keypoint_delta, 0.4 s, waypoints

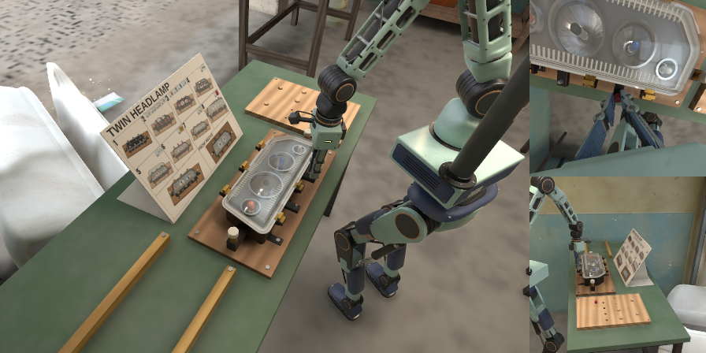R 186 678 651, 0 100 1, -4 -1 100, 14. Base. Camera 765, 5 74 67, 100 -6 0

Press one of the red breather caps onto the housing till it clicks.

R500513500500500513501500486
